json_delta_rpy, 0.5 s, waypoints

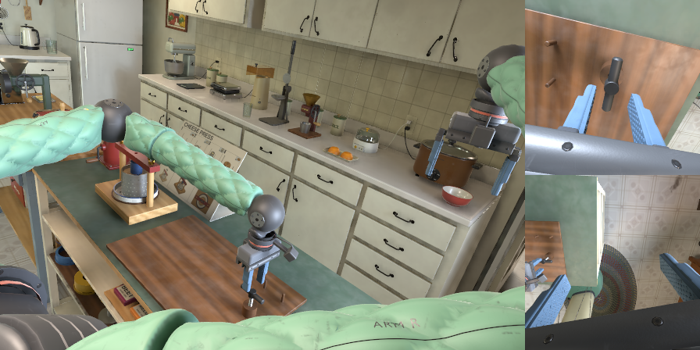R 740 -573 515, 0 0 -100, 0 -100 0, 110. L 639 -213 121, 0 0 -100, -96 27 0, 40. Base. Camera -30 -499 749, 83 39 -41, 48 -87 15

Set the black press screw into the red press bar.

{"right": {"position": {"x": 0.1, "y": 0.1, "z": 0.1}, "rotation": {"roll": 0.0, "pitch": 0.1, "yaw": 0.0}}, "left": {"position": {"x": 1.7, "y": -0.6, "z": -38.0}, "rotation": {"roll": -0.3, "pitch": -0.1, "yaw": 0.8}}}
